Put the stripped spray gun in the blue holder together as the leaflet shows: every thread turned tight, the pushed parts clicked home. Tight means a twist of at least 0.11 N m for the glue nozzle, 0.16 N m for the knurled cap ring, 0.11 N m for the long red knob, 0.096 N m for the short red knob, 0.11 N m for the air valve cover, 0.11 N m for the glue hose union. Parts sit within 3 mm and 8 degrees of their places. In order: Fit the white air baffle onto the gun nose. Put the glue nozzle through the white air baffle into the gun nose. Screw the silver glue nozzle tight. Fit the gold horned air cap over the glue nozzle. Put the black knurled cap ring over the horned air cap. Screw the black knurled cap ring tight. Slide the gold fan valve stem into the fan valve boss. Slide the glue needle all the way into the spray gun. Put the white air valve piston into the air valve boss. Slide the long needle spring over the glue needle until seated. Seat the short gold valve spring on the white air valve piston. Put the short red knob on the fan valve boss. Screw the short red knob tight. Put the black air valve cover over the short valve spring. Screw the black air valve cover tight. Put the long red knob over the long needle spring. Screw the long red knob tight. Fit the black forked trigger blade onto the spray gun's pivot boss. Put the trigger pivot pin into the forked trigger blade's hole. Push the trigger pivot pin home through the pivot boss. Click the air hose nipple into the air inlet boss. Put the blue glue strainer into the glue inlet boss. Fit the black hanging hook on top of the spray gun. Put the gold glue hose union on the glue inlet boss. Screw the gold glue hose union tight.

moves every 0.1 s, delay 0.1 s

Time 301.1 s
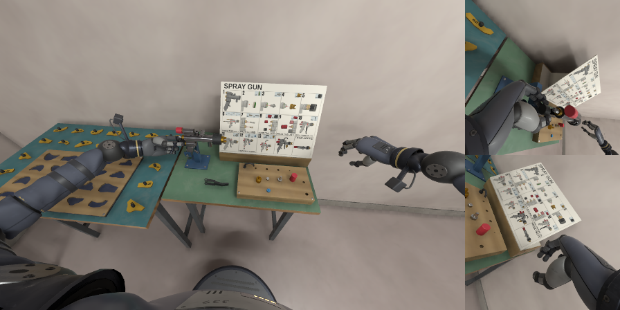C547 R604605341504591541449467580030t515524625i524569626m506569625r490540566l478539559e638557227 L452600357599499490491440420020t515472624i524438626m506435626r491460566l479461559e371581267

L499500500492499502500t502484495i498507497m500509497r500500497l501500497
L499500500529500498500i498508497r500500497l501499497
L499500499546501496500t501487496i499506498m500505498r500500497l501499497
L500500500549500496500t500486496i499508498m500505498r500500497
L500500500550499495500t499485495i499510497m500507497r500500497l500500498
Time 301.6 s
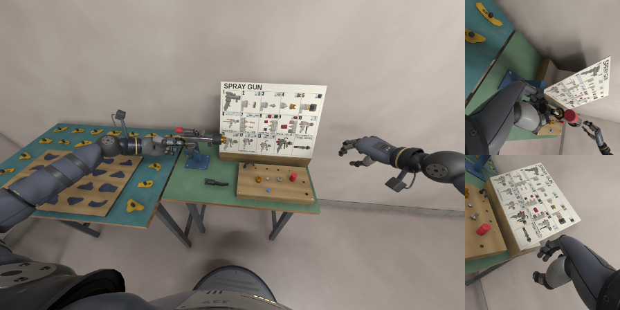C547 R604605341504591541449467579030t515524625i524569626m506569625r490540566l478539559e638557228 L452600357599500490491443418015t517468624i524437625m506438625r490460562l479460556e370581267

L499500500552499495500t499484495i498511497r500500497l500500498
L498500500555499495500t500489497i499507498m500505498r500500499
L498501500557499494500t501498500i500501500m500501500r500500501l500500501e568561507
L499501500543499495500t501501500i500498500m500499500
L499500500500499499500t501502500i500497500m500498500
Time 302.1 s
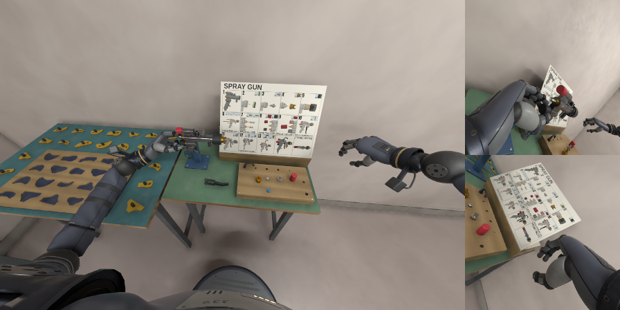C547 R604605341504591541449467580030t515524625i524569626m506569625r490540566l478539559e637557227 L452600357600500491492546412016t516469624i524437626m507438625r491460560l479460554e400619263

L499499500461500503500t500503500i500496500m500496500
L499499498446501504500i500497500e435442492
L501499499445500505500t498500500i500506500m500504500r500500506l500501505
L501500501447500505500i500506500m500505500
L500500501449500505500t499500500i500507499m500502500
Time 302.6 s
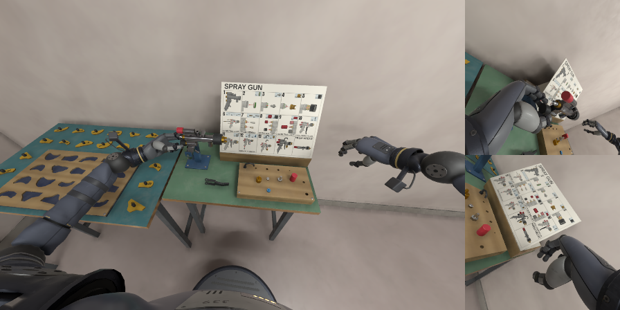C547 R605605341505591541449467579030t515524625i524569626m506569625r490540566l478539559e638557228 L452600357599499490490484402022t516472624i524434626m507435625r491460562l479461556e378598262

L499500499450500505500t500497499i499502499m500501499
L498500499450499505500t501489497i499504498m499503498r500500498l501499498
L498500500472499503500t502483495i498508497m499507497r500500497
L499500500512500500500t502482494i498510496m499509496l501500497
L499501499540500497500i498510497m500508497r500500497l500500498
